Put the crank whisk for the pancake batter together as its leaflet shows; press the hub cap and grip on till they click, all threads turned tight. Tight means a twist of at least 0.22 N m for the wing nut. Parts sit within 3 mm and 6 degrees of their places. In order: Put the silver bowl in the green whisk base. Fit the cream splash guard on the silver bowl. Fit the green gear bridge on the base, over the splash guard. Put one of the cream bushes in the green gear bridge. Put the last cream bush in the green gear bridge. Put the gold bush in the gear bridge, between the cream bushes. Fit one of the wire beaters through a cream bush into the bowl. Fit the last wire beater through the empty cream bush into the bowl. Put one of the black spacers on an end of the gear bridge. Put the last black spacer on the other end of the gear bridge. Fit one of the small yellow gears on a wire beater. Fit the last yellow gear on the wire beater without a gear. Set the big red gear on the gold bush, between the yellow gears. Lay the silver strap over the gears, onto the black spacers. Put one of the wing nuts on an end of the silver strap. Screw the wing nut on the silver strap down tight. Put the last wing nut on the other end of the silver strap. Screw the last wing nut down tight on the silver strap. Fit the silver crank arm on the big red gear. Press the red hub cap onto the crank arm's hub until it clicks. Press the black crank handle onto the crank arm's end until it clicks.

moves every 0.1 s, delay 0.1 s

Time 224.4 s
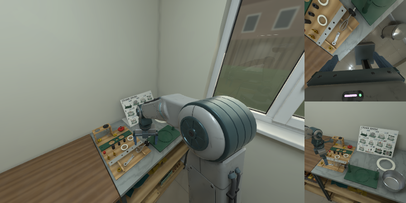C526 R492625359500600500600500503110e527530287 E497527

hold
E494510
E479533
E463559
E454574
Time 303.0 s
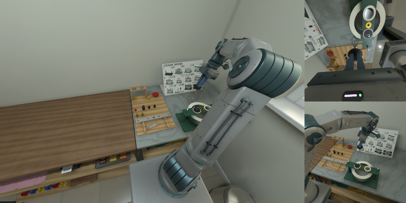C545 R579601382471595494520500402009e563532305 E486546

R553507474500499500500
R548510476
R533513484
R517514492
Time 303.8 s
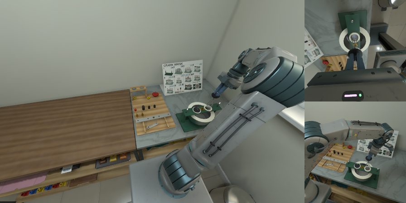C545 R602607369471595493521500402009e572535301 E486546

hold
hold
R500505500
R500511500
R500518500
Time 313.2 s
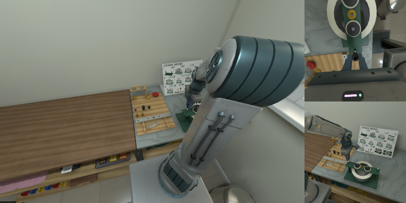C545 R561625361500600500521500402019e538521289 E486546

R501506500
R501506500
R500505500
R499505500
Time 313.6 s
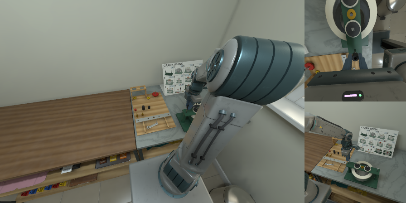C545 R561628361500600499521499402019e539522290 E486546

R500506500
R500506500
R500506500
R500506500
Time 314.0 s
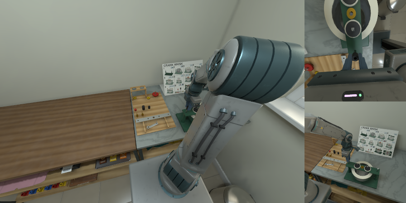C545 R561630361500600499521499402019e540522291 E486546

R500506499
R500505500
R500505500
R500506500
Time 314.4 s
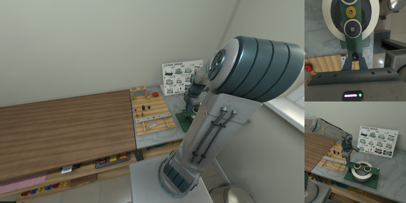C545 R561632361500600499521499402019e541522292 E486546

R500506500
R500506500
R500506500
R500506500
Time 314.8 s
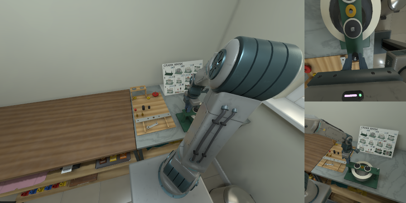C545 R561634361500600499521499402019e542523294 E486546

R500505500
R500505500
R500505500
R500505500
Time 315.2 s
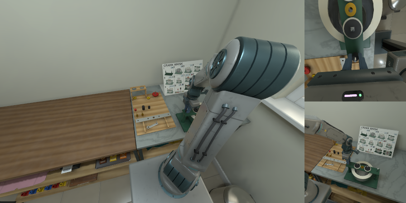C545 R561637361500600499521499402019e543523295 E486546

R500504500
hold
hold
R500500500500500500511
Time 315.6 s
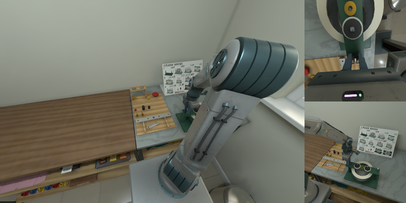C545 R561639361500600499521499402019e544524296 E486546

hold
hold
hold
R500498500
R500489500
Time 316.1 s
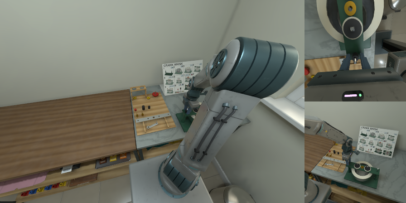C545 R561639361500600499521499402030e544524296 E486546

R500479500
R499472500
R497472502
R483478510
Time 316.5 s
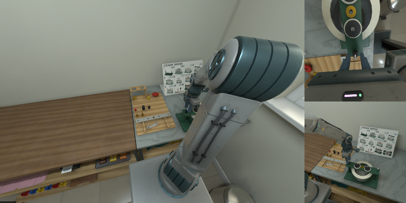C545 R561631361500600499521499402030e540522292 E486546

R467487518500500500503
R455500525500501499500e503503514
R451511526
R451519527
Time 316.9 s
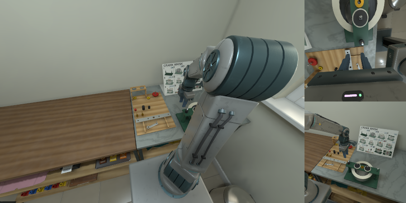C545 R549625368501600499520499402033e538522293 E486546

R451522527500501501500
R451524527
R452526526501501500500
R453527525501501500500
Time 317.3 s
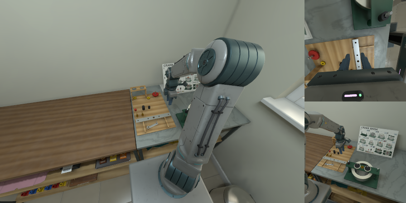C545 R532633378501600498519498402033e541527307 E486546

R454528525
R455530524501501501500e490523541
R456531524501502501500e486525540
R459532522e483526538
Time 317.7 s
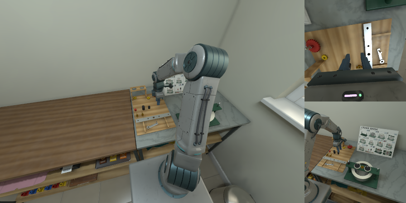C545 R512644388501600499518499402033e537535325 E486546

R464532519e481526533
R477529512e486521524
R490522506501501500500e492514515
R498511502
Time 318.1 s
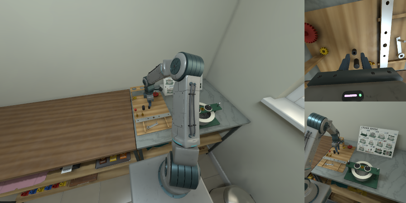C545 R496659397501600499516499401033e530546338 E486546

hold
hold
hold
hold
